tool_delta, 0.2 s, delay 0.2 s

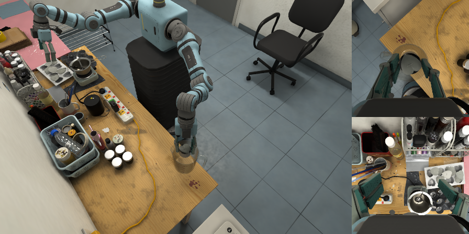R -674 683 880, -25 94 -22, -65 0 76, 120. L 41 777 391, 0 96 -29, -100 0 -1, 52. Camera 976, 0 82 58, 100 0 0

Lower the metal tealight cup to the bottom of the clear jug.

R500500500 L489500535500492500496
